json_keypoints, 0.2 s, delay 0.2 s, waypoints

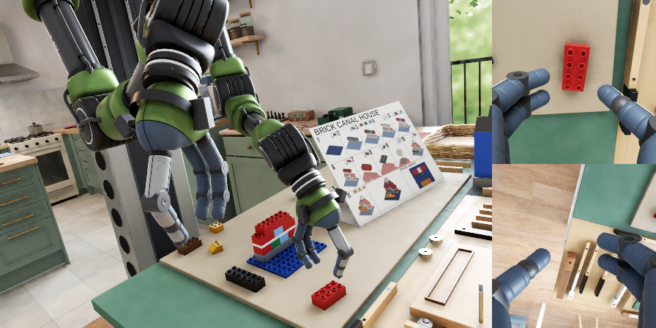R 600 -320 316, 0 0 -100, -33 94 0, 45, tips 0 -32 145, 12 30 146, -12 31 146. L 564 -36 90, 0 0 -100, 99 -16 0, 46, tips 0 32 145, 12 -31 146, -12 -31 146. Base. Camera 921 -531 467, -70 67 -25, 71 68 -17
{"right": {"points": [600.0, -319.7, 435.8, 611.2, -350.8, 315.9, 589.3, -289.1, 315.7], "thumb": [0.0, -32.0, 145.4], "index": [11.5, 30.3, 146.1], "middle": [-11.5, 30.8, 146.3]}, "left": {"points": [563.6, -35.1, 210.0, 596.3, -40.9, 90.1, 531.0, -30.1, 90.0], "thumb": [0.0, 32.0, 145.1], "index": [11.5, -31.4, 146.4], "middle": [-11.5, -31.2, 146.5]}, "base": [0.0, 0.0, 0.000]}

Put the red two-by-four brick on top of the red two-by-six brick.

{"right": {"points": [600.5, -319.2, 435.9, 611.6, -350.1, 316.1, 590.0, -289.1, 315.8], "thumb": [0.0, -31.7, 144.7], "middle": [-11.5, 31.0, 146.3]}, "left": {"points": [565.3, -33.0, 158.3, 598.4, -38.9, 38.3, 532.3, -27.9, 38.3], "thumb": [0.0, 32.0, 145.0], "index": [11.5, -31.3, 146.2], "middle": [-11.5, -31.4, 146.1]}, "base": [-0.1, 0.1, 0.000]}
